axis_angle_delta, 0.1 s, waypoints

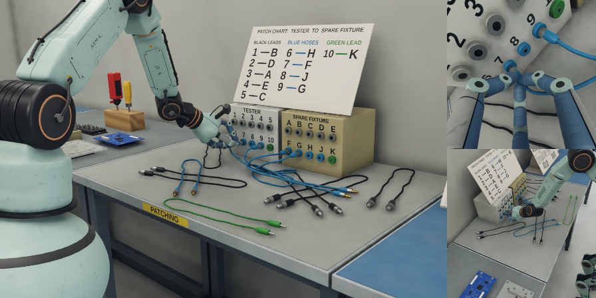R 633 145 53, 79 -17 -59, -61 -18 -77, 6, tips 0 -15 147, 10 3 144, -8 2 143. Base. Camera -370 -846 415, 67 69 -26, 71 -70 -4

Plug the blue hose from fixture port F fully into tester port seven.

position: 0.6 0.0 0.0; rotation: -0.17 0.55 -0.82 0.3; gripper: 0.6; thumb: 0.0 0.7 -0.2; index: -2.1 -0.5 -1.3; middle: 2.0 -0.5 -1.4
base: -0.1 0.0 0.0
